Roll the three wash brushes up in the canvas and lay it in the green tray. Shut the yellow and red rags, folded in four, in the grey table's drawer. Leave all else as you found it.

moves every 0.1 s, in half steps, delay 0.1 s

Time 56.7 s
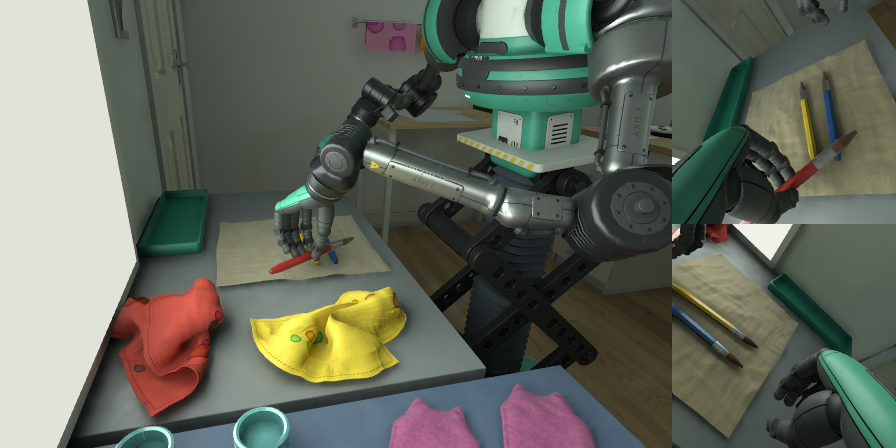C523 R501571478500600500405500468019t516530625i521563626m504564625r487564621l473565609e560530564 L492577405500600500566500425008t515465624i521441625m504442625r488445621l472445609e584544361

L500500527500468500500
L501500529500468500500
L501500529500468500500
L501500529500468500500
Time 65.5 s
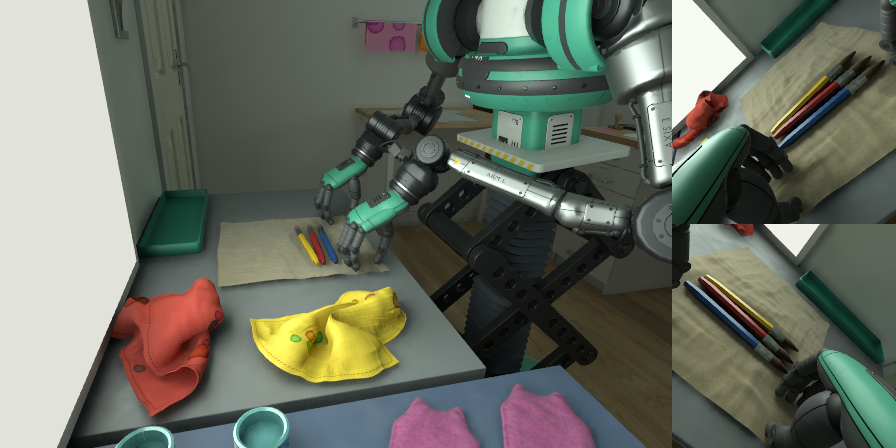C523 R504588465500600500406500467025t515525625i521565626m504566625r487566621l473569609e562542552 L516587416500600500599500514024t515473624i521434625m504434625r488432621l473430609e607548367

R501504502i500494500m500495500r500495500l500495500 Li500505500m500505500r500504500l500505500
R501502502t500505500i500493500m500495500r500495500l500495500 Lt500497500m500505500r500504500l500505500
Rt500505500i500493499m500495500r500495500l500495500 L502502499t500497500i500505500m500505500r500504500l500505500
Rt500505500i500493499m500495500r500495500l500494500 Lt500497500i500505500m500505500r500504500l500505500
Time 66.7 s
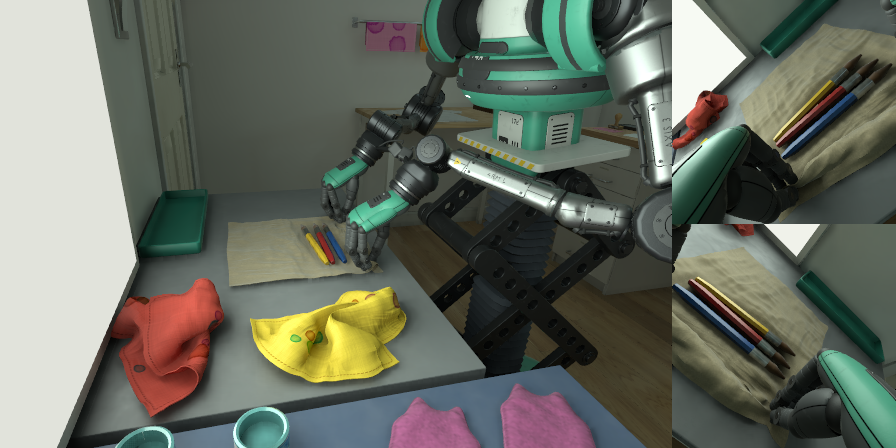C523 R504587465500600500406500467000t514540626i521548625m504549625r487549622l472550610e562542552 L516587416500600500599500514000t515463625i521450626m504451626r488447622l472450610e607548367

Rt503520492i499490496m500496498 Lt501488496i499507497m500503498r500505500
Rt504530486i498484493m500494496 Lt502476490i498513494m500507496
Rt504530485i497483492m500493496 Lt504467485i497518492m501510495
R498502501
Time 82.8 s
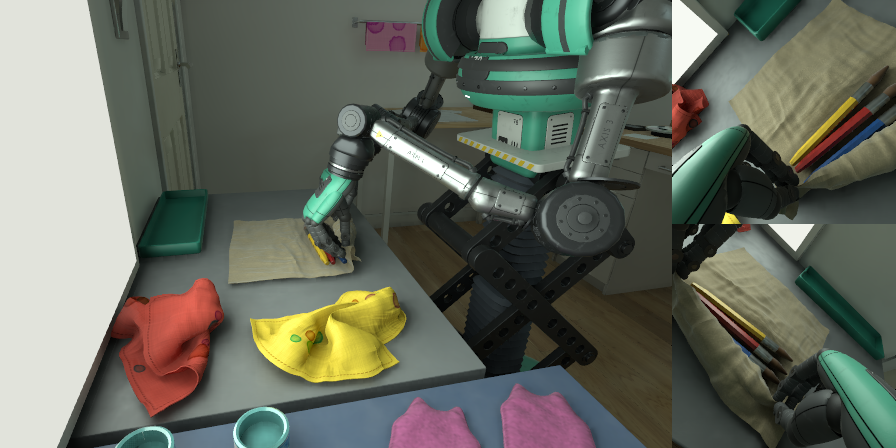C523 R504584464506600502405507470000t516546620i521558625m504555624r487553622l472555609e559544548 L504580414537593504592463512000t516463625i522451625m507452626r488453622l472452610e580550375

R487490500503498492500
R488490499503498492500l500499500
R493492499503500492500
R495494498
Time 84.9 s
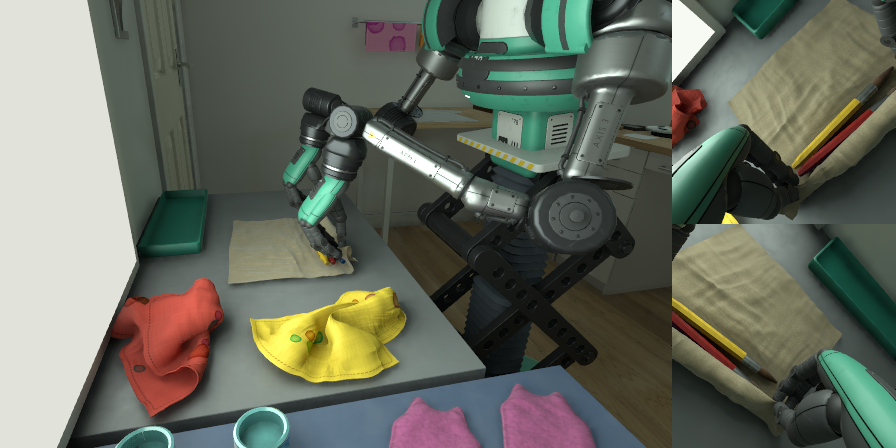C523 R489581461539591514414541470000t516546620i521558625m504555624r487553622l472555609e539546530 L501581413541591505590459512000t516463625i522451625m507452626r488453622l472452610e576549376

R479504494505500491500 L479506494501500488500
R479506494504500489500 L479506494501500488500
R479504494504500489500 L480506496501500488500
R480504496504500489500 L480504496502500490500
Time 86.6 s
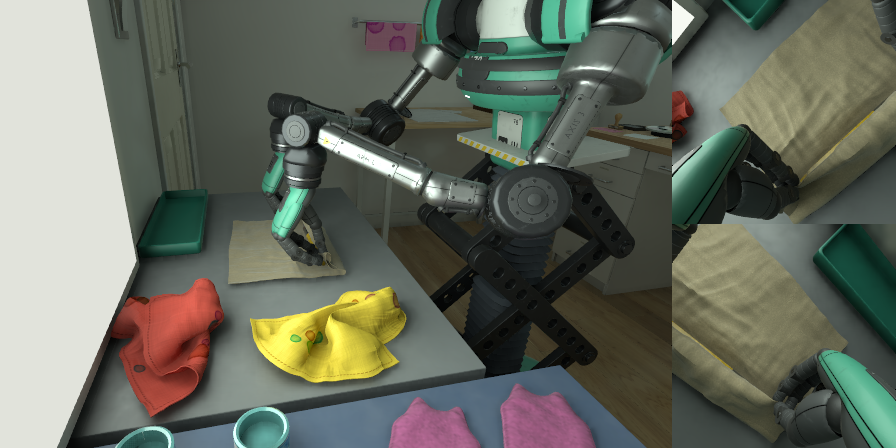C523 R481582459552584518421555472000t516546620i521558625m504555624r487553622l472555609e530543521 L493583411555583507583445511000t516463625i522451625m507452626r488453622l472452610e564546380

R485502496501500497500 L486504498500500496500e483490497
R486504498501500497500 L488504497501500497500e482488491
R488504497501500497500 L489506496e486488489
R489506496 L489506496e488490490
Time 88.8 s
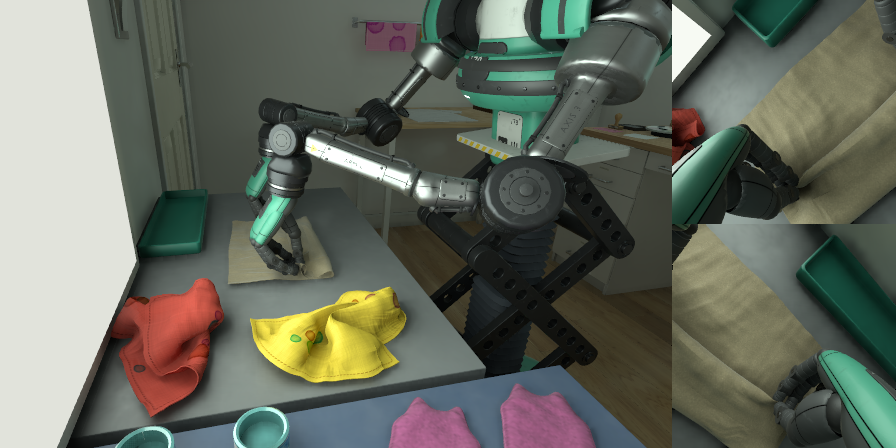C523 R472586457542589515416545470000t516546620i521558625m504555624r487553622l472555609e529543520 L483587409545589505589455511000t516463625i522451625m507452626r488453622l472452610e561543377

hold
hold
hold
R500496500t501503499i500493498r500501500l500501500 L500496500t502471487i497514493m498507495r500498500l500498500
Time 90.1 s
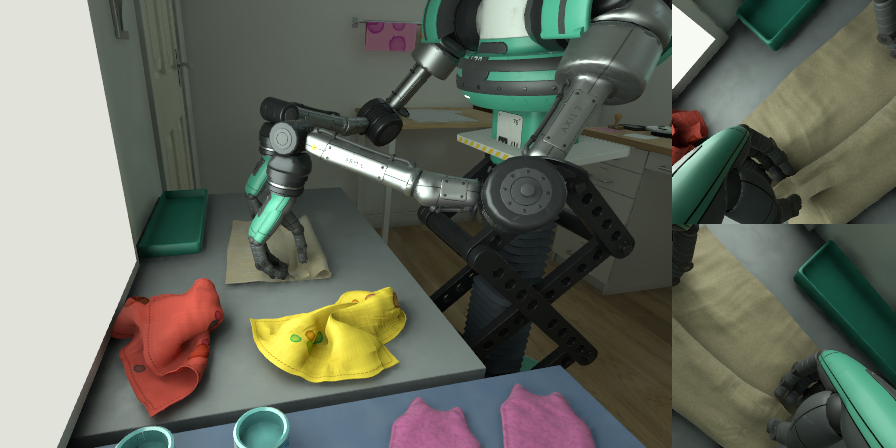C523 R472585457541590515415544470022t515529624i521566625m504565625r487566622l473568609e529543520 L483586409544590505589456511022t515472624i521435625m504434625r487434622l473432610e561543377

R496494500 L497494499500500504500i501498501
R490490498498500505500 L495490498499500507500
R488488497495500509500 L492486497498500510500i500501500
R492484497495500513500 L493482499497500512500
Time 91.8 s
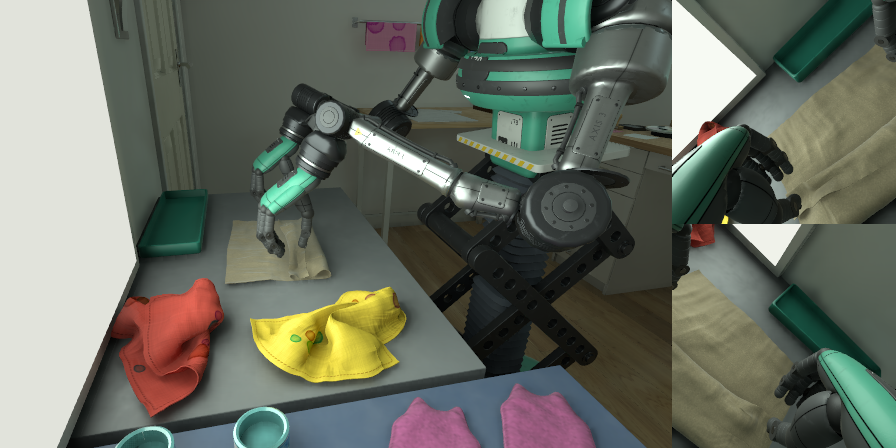C523 R471576457513599505406514468022t515528624i521566625m504566625r487566622l473568609e537545530 L482577409514599501598486512023t515472624i521434625m504434626r487434622l473432610e572546371

R508500498496500502500t500486500i500513500m500514500r500512500l500513500 L506500504504500503500t500514500i500486500m500486499r500488500l500487500
R513502498495500503500t500486500i500513500m500513500r500513500l500514500e510500515 L511502508505498506500t500514500i500487500m500487500r500488500l500489500
R518502496491500504500m500509500 L514502511506498508500t500509500r500491500l500492499
R522502494489500505500 L517502512506498508500l500495499
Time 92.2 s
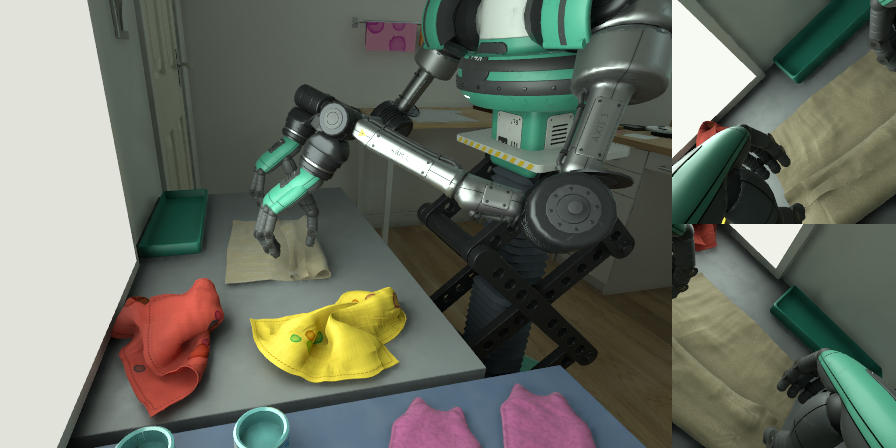C523 R473577456511599502406511467050t515515624i521579625m504580625r487579622l473582609e539545532 L484577410511599504599489513051t515486624i521420625m504420625r487421622l472419610e576547371

R522502494488502503500 L517502512507500510500
R522502494488502503500 L516504514507498510500l500499500
R522502494489502505500 L518504514509498509500
R522502496489500505500 L518502514509498509500
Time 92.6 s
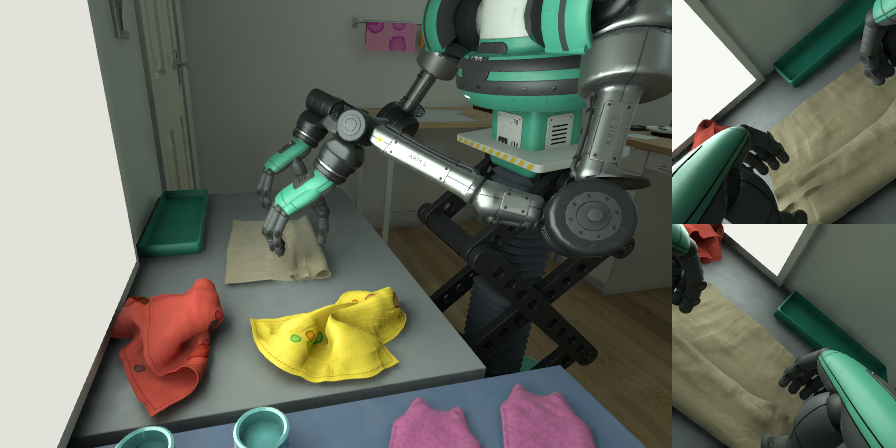C523 R477577455508599493406505467055t515512624i521581625m504582625r487582622l473585609e544546535 L487577413504600509599495513055t515488624i521419625m504418625r487417622l472416609e582549370

R522504496489500505500 L518502514507500510500
R523504493489502505500 L516504514506500508500
R523504493488502503500 L518504514508498507500
R520506495491500504500 L514506511506498508500
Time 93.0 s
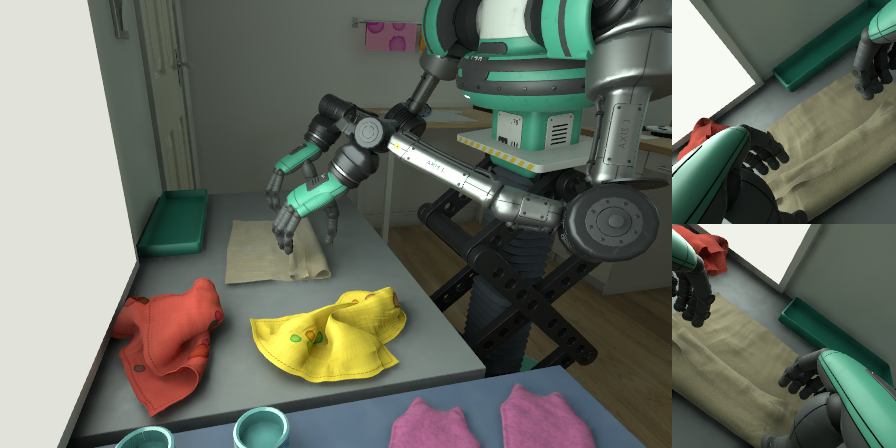C523 R482578453504599485405499468055t515512624i521581625m504582625r487582622l473585609e550547539 L490578416498599514599500514055t515488624i521419625m504418625r487417622l472416609e589550370

R516508497493500504500 L513510509504500509500
R513514498495500504500 L510514506504500507500
R507516501498500505500 L508516503501500506500
R504514500498500505500 L505514502
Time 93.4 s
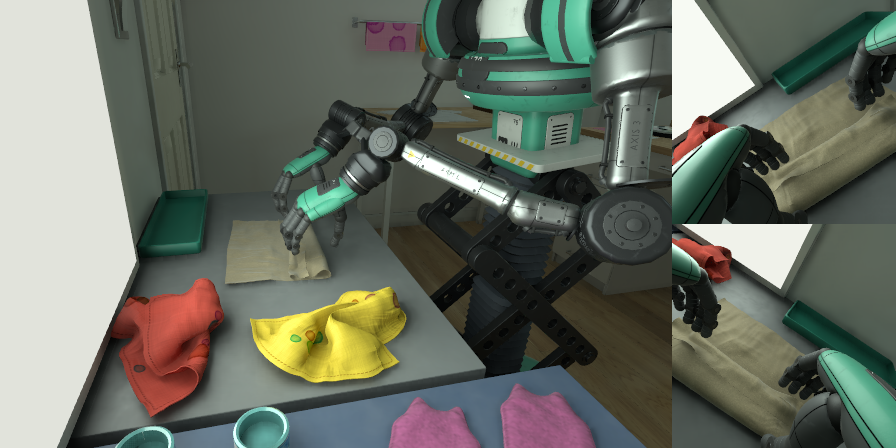C523 R485580452500598481405494468055t515512624i521581625m504582625r487582622l473585609e554547540 L493581418491598517599506514055t515488624i521419625m504418625r487417622l472416609e594550370

R502510499 L503510501
hold
L500502500
hold
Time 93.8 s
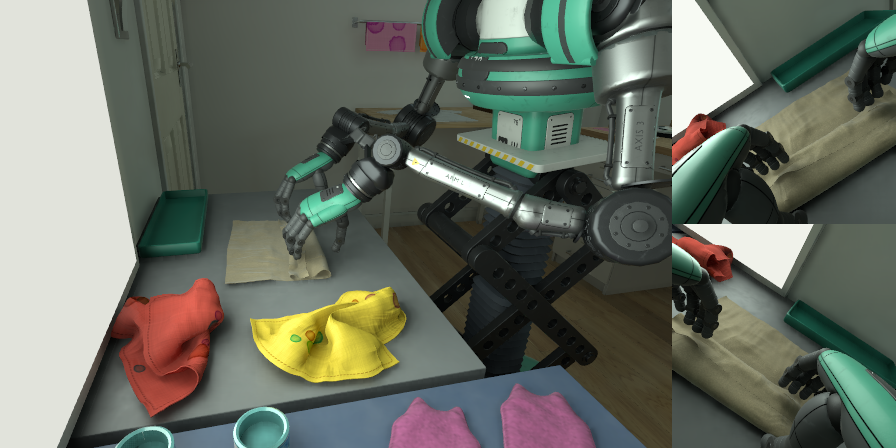C523 R485582452499598480405493468055t515512624i521581625m504582625r487582622l473585609e556548541 L493582418491598517599507514055t515488624i521419625m504418625r487417622l472416609e595550370

hold
hold
R501502502
R498504501 L497502499
R498506501 L497504499
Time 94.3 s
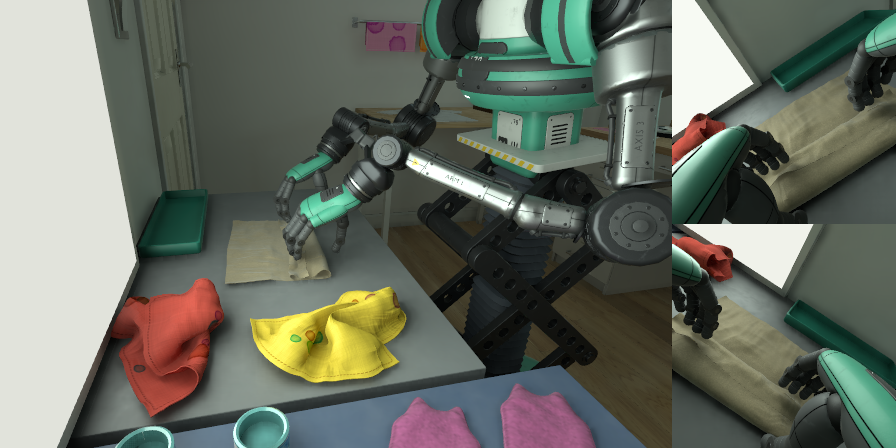C523 R485582452499598480405493469055t515512624i521581625m504582625r487582622l473585609e556548541 L493583418491598517599507514055t515488624i521419625m504418625r487417622l472416609e595550370

R498506501 L498504501501498502500
R500506500 L500502500
R500506500 L499504498
R500504500 L499504498
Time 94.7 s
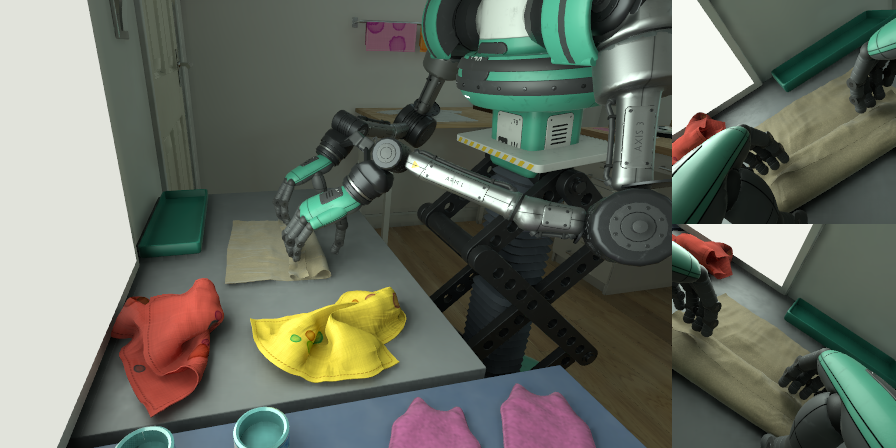C523 R485584452499598480405493469055t515512624i521581625m504582625r487582622l473585609e556548541 L493583418490598517599507515055t515488624i521419625m504418625r487417622l472416609e595550370

R498504501 L497504499
R497504499 L497504499
R497506499 L497506499
R497506499 L498506501
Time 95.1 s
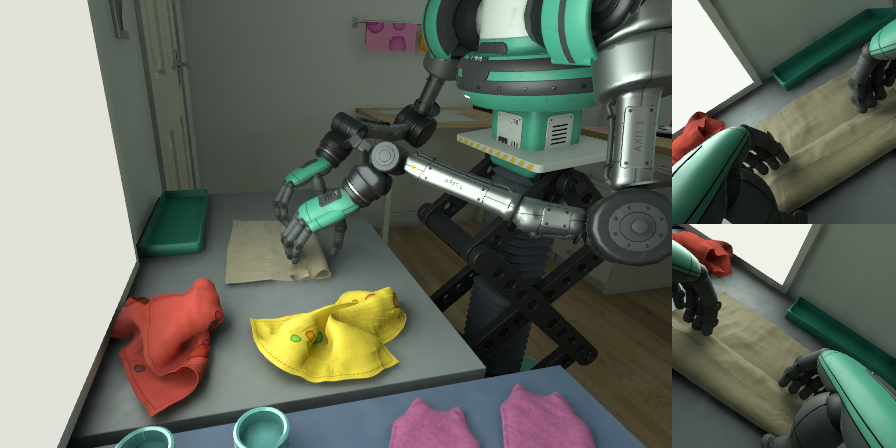C523 R484585452499598480405493469055t515512624i521581625m504582625r487582622l473585609e556548540 L492585417490598517599507515055t515488624i521419625m504418625r487417622l472416609e595550370

R497506499 L498504501
R497504499 L497504499
R498504501 L497506499
R498506501 L499506498
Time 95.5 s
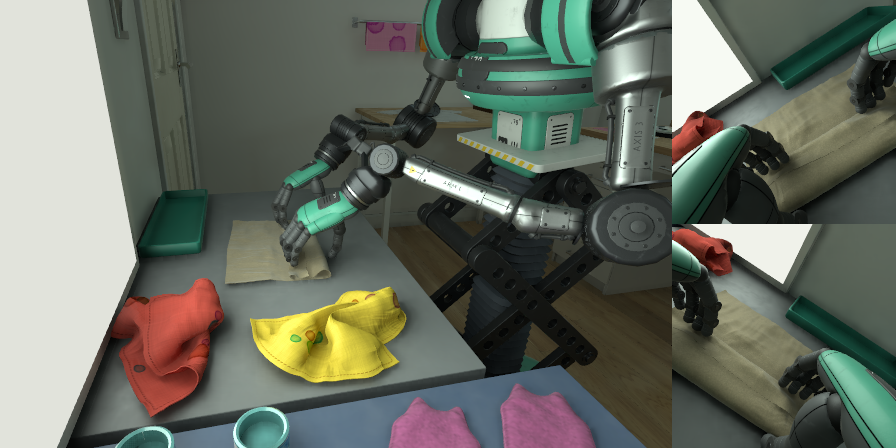C523 R483586452499598480405493469055t515512624i521581625m504582625r487582622l473585609e556548540 L491586417490598517599507515055t515488624i521419625m504418625r487417622l472416609e595551371

R500506500 L500504500
L500504500e497496495
R500500500
hold
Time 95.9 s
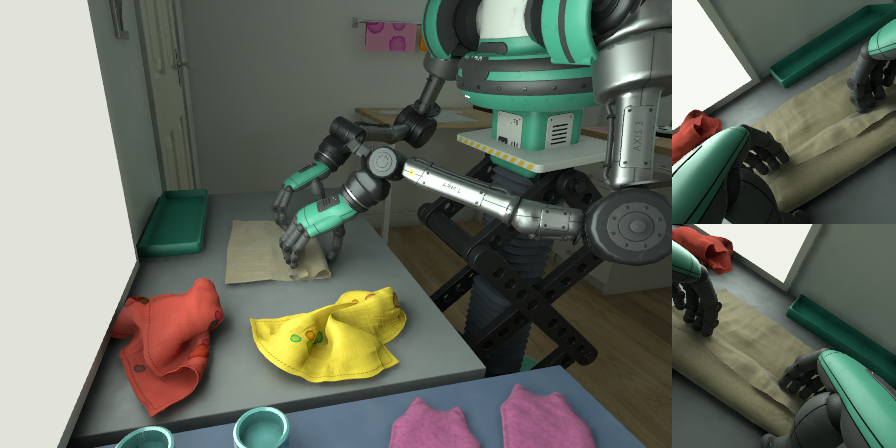C523 R483587452499598480405493469055t515512624i521581625m504582625r487582622l473585609e556548540 L491587417490598517599507515055t515488624i521419625m504418625r487417622l472416609e594550370

hold
R500500500
Rt500504500i500497500m500497500r500497500l500498500 Lt500497500i500503500m500502500r500503500l500504500
Ri500499500m500499500r500494500l500493500 Li500501500m500501500r500506500l500506500
R500500500t501508500i500496500m500498500 L500500500t500492500i500504500m500502500r500506500
Rt500501500i500499500r500497500l500498500 Lt500499500i500500501m500500501r500503500l500501500
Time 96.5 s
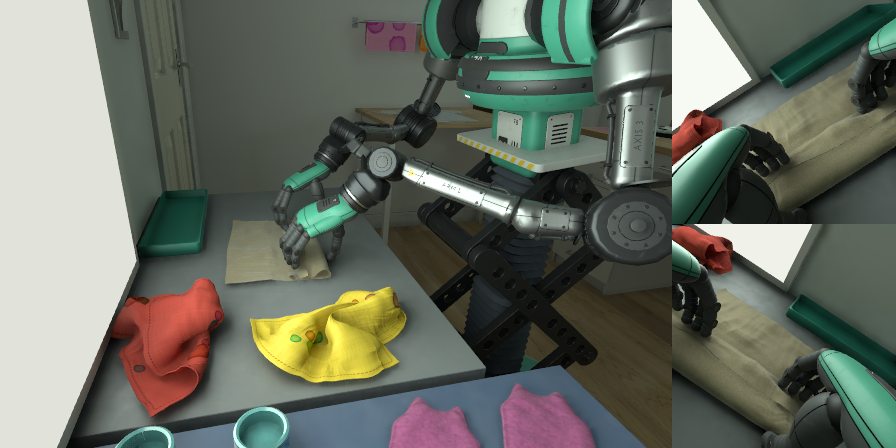C523 R483587452499598480405493469047t515517624i521579625m504580625r487577622l473578609e556548540 L491587417490598517599507515048t515484624i521421625m504420625r487423622l472421609e594550370

R500500500t500504500i500497500m500498500r500497500l500497500 Lt500496500i500503500m500501500r500503500l500503500
Rt500508499i500495500m500496500r500496500l500497500 Lt500492499i500505500m500503500r500504500l500504500
Rt501511498i500494499m500496499l500496500 Lt501489498i500507499m500505499
Rt501510498i500494499m500495499r500497500l500497500 Lt501490498i500506499m500505499r500503500l500503500
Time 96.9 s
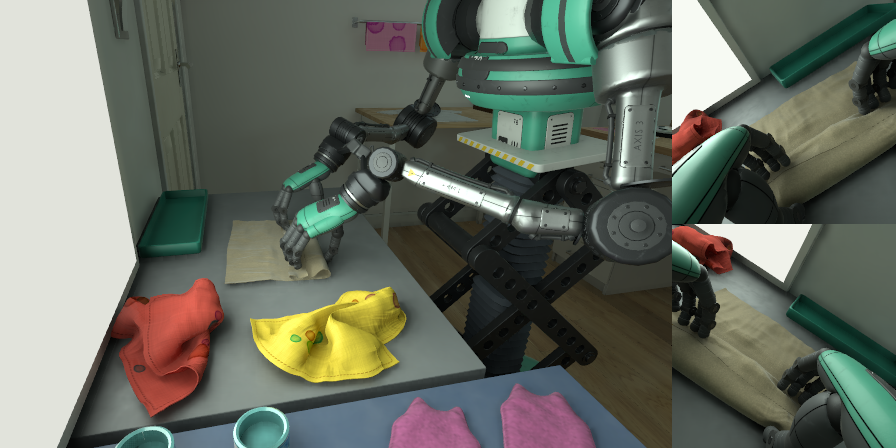C523 R483587452499598480405493469038t515523624i521575625m504577625r487573622l473576609e556548540 L491587417490598517599507515039t515478624i521425625m504423625r487426622l472425609e594550370

Rt500508499i500494499m500495499r500497500l500496500 Lt501492499i500506499m500505500r500504500l500503500
Lt500492499i500507499l500503500
Rt500504500r500497500l500497500 Lm500503500
R500506500501500497500t500501500i500496500r500497500l500497500 Lt500496500i500505500m500503500r500503500l500503500
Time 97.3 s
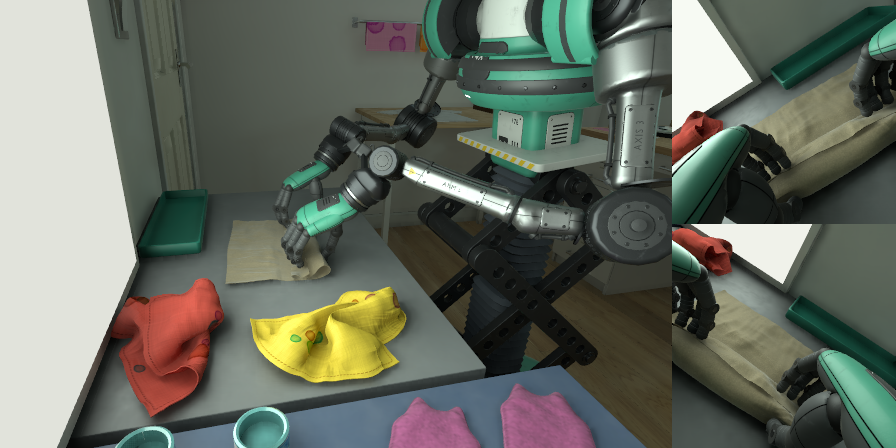C523 R483586452498598480405492469030t515528623i521572625m504572624r487570622l473572609e556548540 L491586417489598518599508515032t515474623i521428625m504426625r487430622l472428609e594550370

Rt500502500m500498500r500497500l500497500 Lt500498500
hold
R503506501i500496500 Lt500496500i500504500m500503500r500502500l500502500
Rr500499500
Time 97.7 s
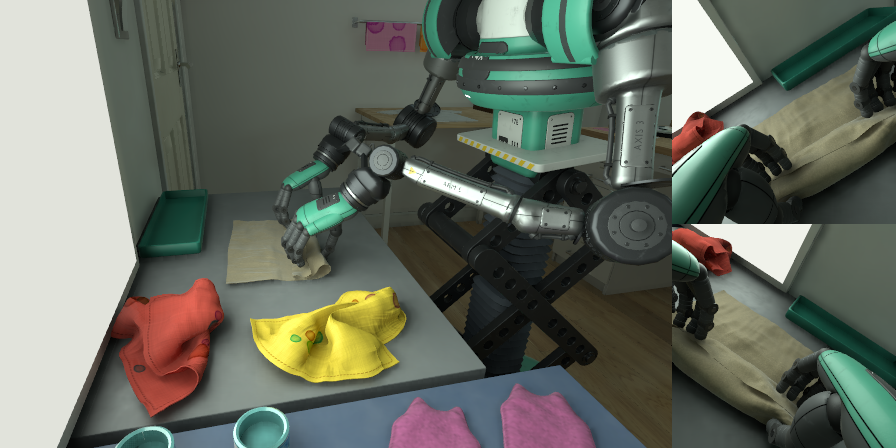C523 R483586452499598480405492469030t515527624i521572625m504572624r487567622l472569609e556548540 L491586417489598518598508515032t515475624i521429625m504427625r487432622l472430609e594550370

Rm500498500l500499500 Lt500495499r500502499
Rt500503499i499495499r500499500 Li500504500m500504500r500503499l500502500
Lt500494499
Rm500498500r500499500l500499500 Lt500495499i500504499m500504499
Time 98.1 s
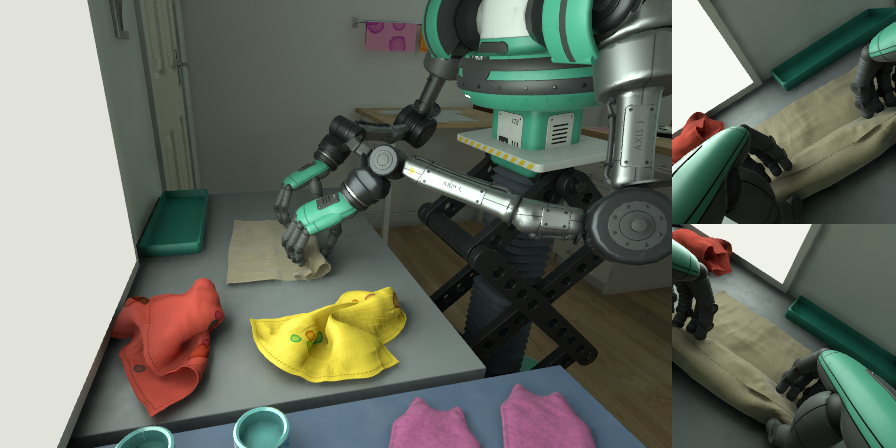C523 R483586452499598480405492469029t515527623i521571625m504571625r487566622l472568609e556548540 L491585417489598518598509515030t515474624i521430625m504428626r487434621l472433609e594550370

Ri500496500 Li500504499
Lt500494499i500504499r500502500l501501500
hold
hold
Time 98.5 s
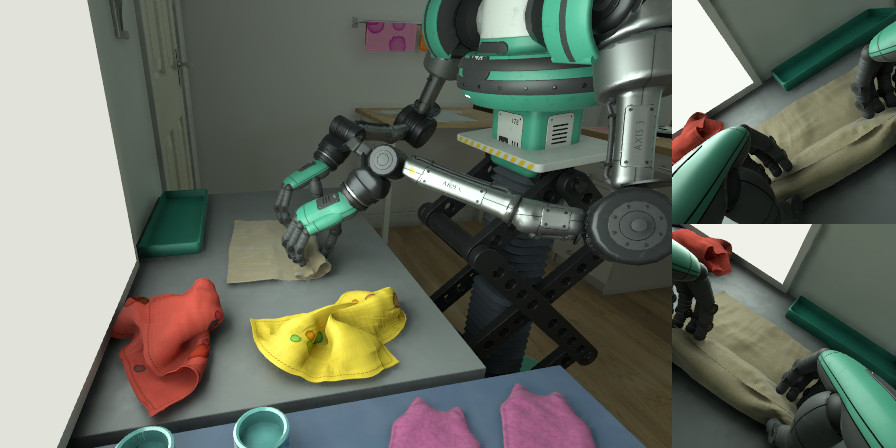C523 R483586452499598480405492469028t515527623i521571625m504570625r487566622l472568609e556548540 L491585417489598517598508515029t515474624i521431625m504429625r487434622l473434609e594550370

Rt500503500
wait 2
R500500500500500500500t500504499i500495499m500498500r500499500l500499500 L500500500500500500500
hold
Lt500495499i500503500m500503500
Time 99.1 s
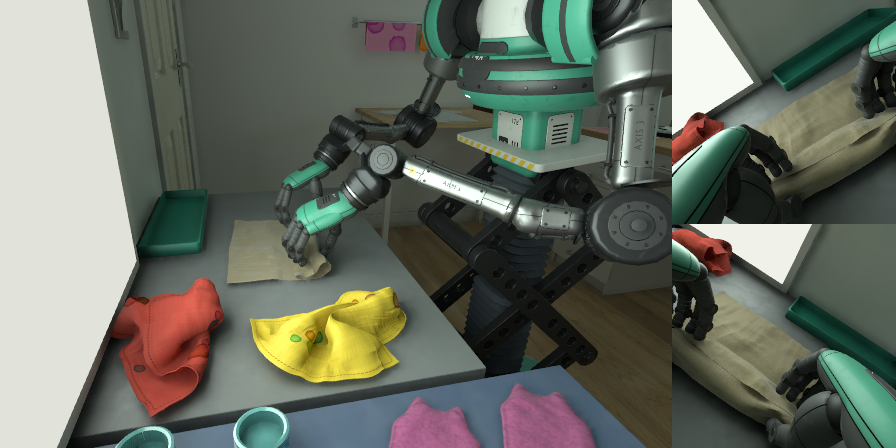C523 R483586452498598480405492469027t515528623i521570625m504569625r487565622l472567609e556548540 L491585417489598517598509515026t515472624i521433625m504430625r487435622l473434609e594550370

R500502500 Ll500501500
Lm500503500r500501500
R500500500 L500500500500500500500i500503499r500502500
Lt500495499l500501500
Lm500503499
Rt500503500m500499500r500499500l500499500 Li500501500
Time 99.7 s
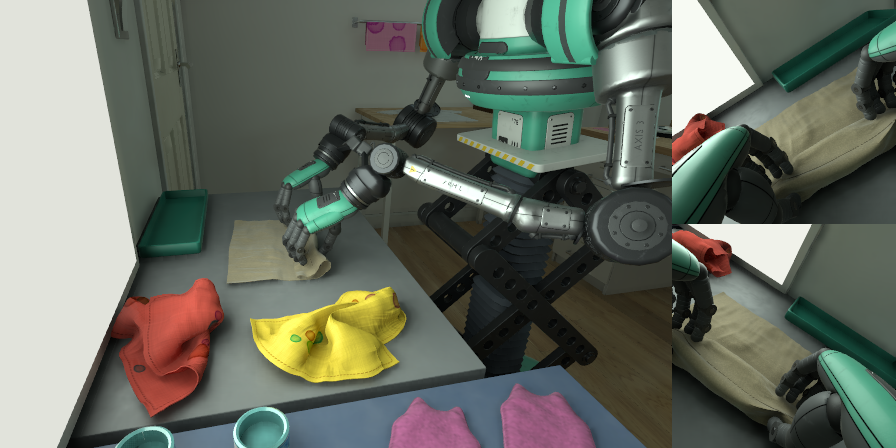C523 R483585452499598480405492469024t515529623i521568625m504569625r487565622l472567609e556548540 L491585417488598517598509515023t516471624i521436624m504431625r487437622l473435609e594550370

Rt500502500r501500500l501500500 Lt500497499i500500501
Rt500497501i500503501m500503501r500505500l500505500 Lt500503500i500495501m500498500r500495500l499494501
Rt500489501i500508501m500507500r500512500l500512500 Lt499511501i500489501m500493500r500488500l500487501
Rt500486501i500510501m500509500l500513500 Lt499514501i500487500m500491500r500485500l500487500
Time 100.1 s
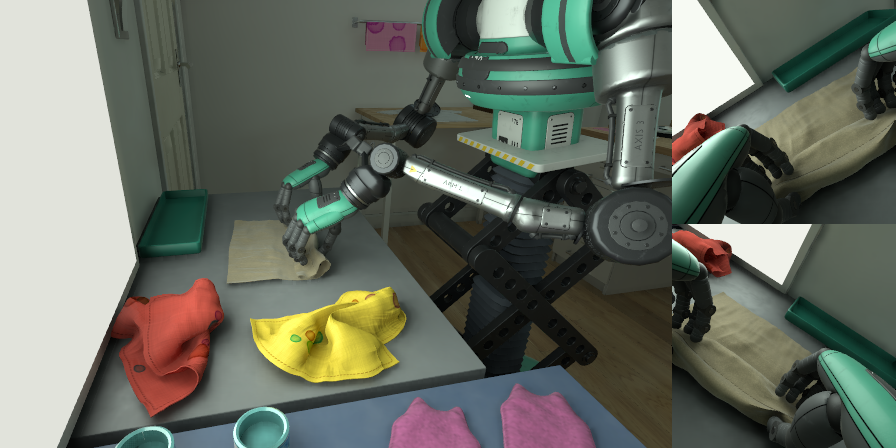C523 R483585452499598480405492469026t515528624i521569625m504570625r488567622l473569609e556548540 L491585417488598517598509515025t516471623i521434625m504430625r487435622l472432610e594550370

Ri500509500r500510500l500510500 Li500489500l500490499
Ri500504500 Lt500506500i500495500l500495499
hold
hold
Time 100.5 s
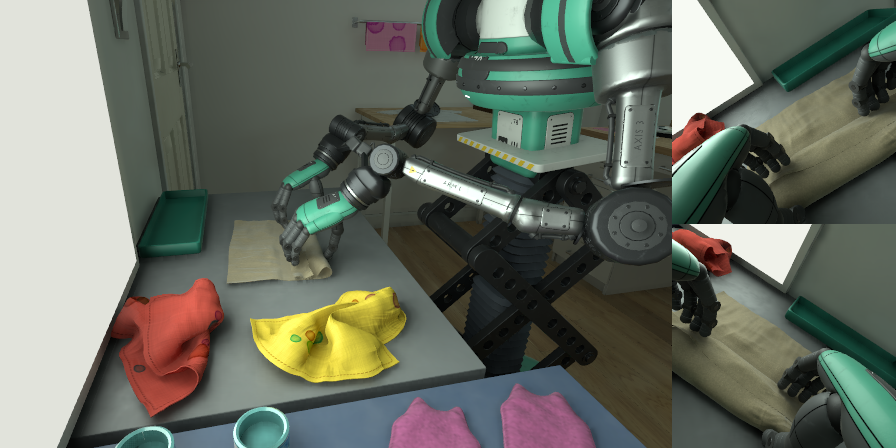C523 R483586452499598480405492469048t515515624i521578626m504578625r487579622l472581610e556548540 L491585417489598517598509515048t515484624i521421625m504422625r487421622l472420609e594550370

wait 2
R502506499 L503508501501500497500
R503514501501498497500 L504518500499500494500
R503514501503498496500 L504518500499500494500
R500508500503500496500 L502510499500500496500
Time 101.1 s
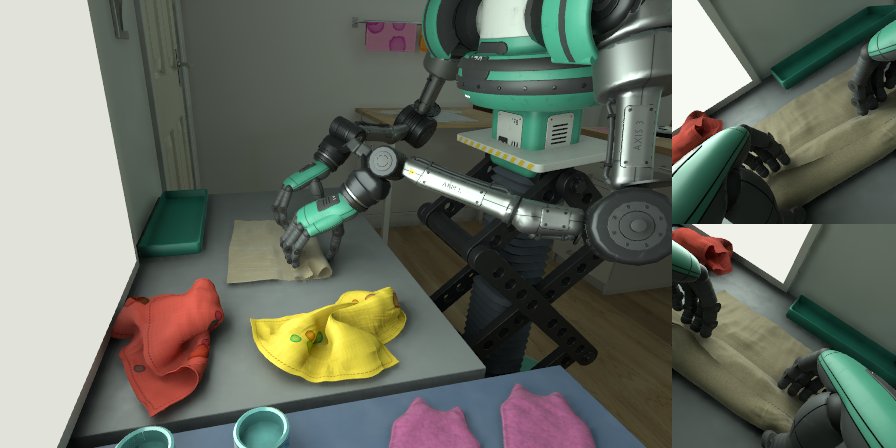C523 R483587452500598480406493468048t515515624i521578626m504578625r487579622l472581610e555548540 L491587417491598517599507515048t515485624i521422625m504422625r487421622l472420609e594550370

R500508500501500497500 L502512499
R502510499 L502514499500500496500
hold
hold
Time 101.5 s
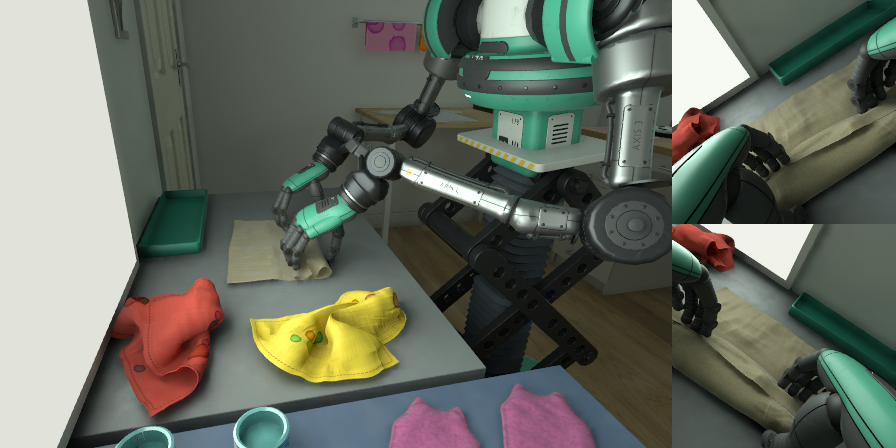C523 R483587452501598481405495468048t515516624i521578626m504578625r487579622l472581610e555548539 L492587417493598518599504515047t515484624i521421625m504421625r487421622l472420609e593550370

Lt501502501r501500500
hold
Lm500500501
R501508502 L503510501
R501506502 L502508499t500503500m499500501
Rm500501500 L502508499500500500500
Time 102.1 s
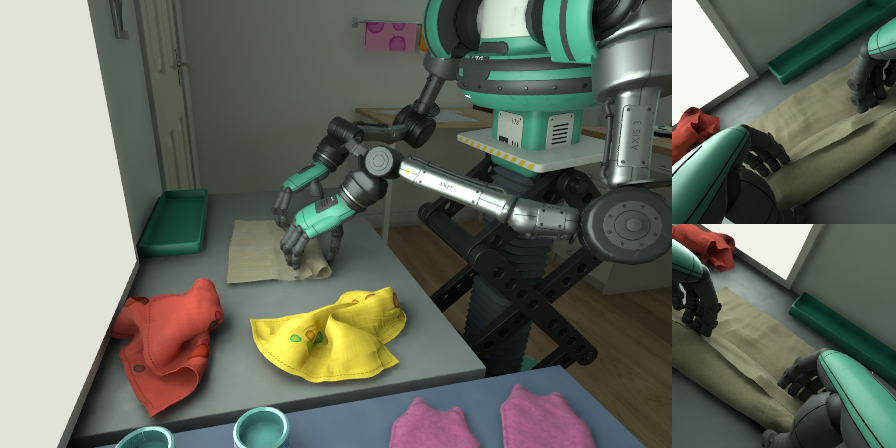C523 R483587452501598481405495468048t515516624i521578626m504578625r487579622l472581610e555548540 L492587417494598517599504515047t515484625i521421625m504421625r488421622l472420609e593550370

L504506498
Lt500503500
R501504502502500499500
L502506499
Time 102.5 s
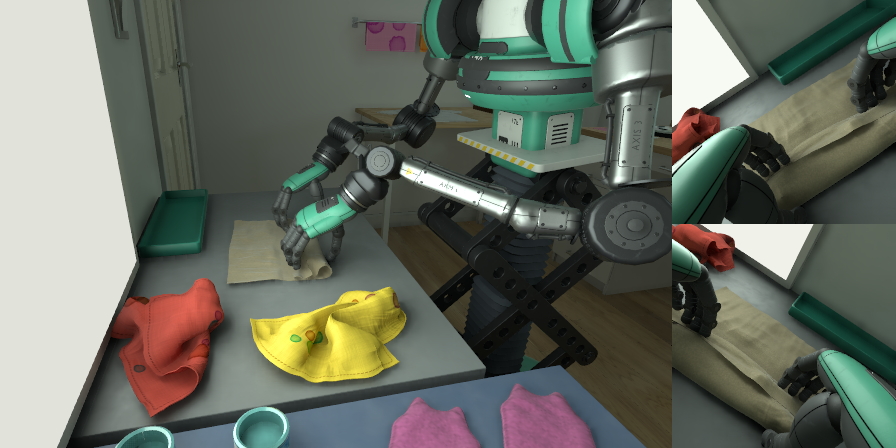C523 R484587452502598481405495468048t516516624i521578626m504579625r487579622l472581610e555548540 L492587417493598517599504515049t515486624i521421625m504421625r488421622l472420609e593550370

R500504500t499498500m501500501
hold
Rt498498500m500500501
hold
Rt499502500i500497500m499497500r500497500l500499500 Lt500498500i500503500m500503500r499503500l500503500
Rt500508500i500491500m500491500r500491500l500493500 Lt500492500i500508500m500509500r499508500l500509500
Rt500512500i500488500m500489500r500488500l500490500 Lt500488500i500512500m500512500r500512500l500511500
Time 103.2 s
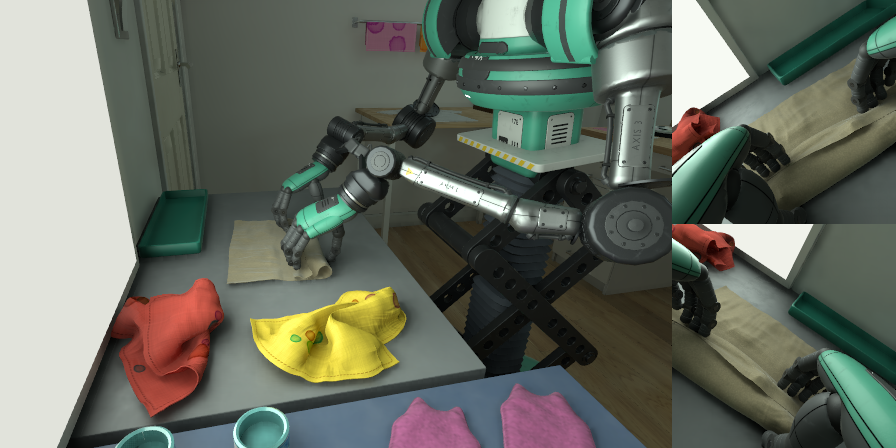C523 R483587452501598481405495468044t515516624i521575626m504576626r487576622l472579610e555548539 L492587417493598517599504515045t515485624i521424625m504424625r487424622l472423609e593550370

Rt500502500i500499500m500499500r500494500l500493500 Lt500488500i500505500m500505500r500505500l500505500
Rt500507499i500496499m500499499r500495500l500493500 Lt500495500i500506500m500505500r500505500l500504500
Rt501512498i499492498m500497499r500496500l500494500 Lt500496499i500504499m500502499r500505500l500504500
Rt501514497 Lt500491498i500507499m500504499r500506500l500505500
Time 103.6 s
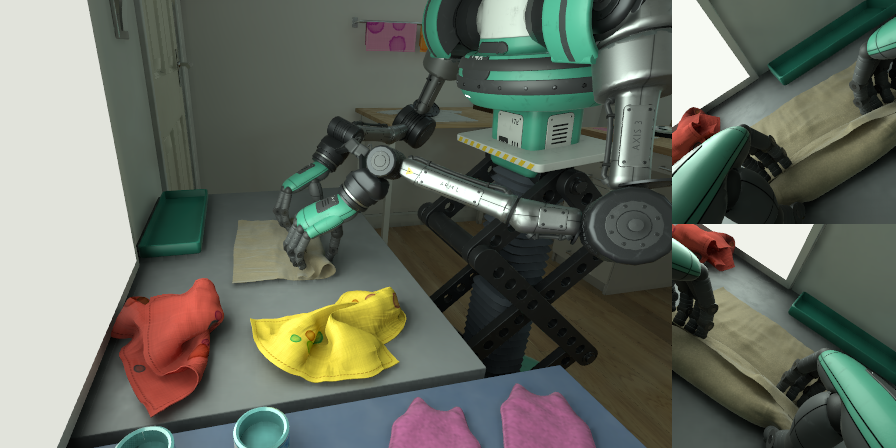C523 R483587452501598481405495468035t515521624i521572625m504570625r487566622l472568610e555548539 L492587417493598517599504515038t515482625i521428626m504430625r487434622l472432609e593550370

L502506499t500486497i499509498m500505499
R503508501t501509498i500494499
Rt500506499m500498499
Ri500495499
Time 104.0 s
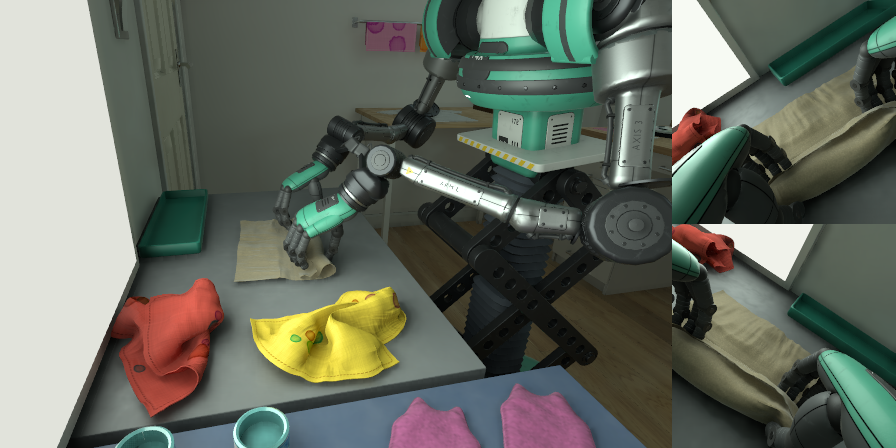C523 R483587452501598481405494468032t515523624i521571625m504571625r487565622l472567610e555548539 L492586417492598517599505515035t515479624i521430625m504430625r487435622l472434609e593550370

R503508501 L503510501i500508499
R503508501m500498500
Lt500492499i500505499m500504499
Rt501508499i500494499m500497500 Ll500501500
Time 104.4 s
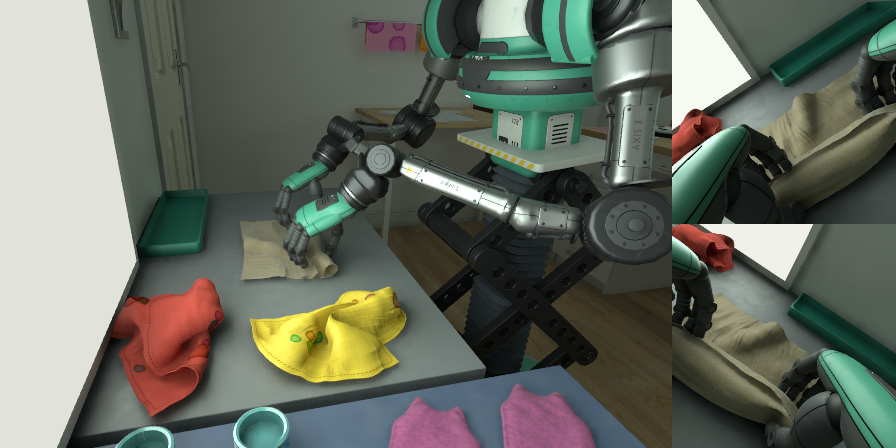C523 R483587452501598481405495468032t515523624i521571625m504571625r488565622l472567610e555548539 L492586417492598517599505515034t515479624i521431625m504430625r487435622l472434609e593550370

Rt501509499
Rt501510498i500493499
Rt501511498
Rm500496500
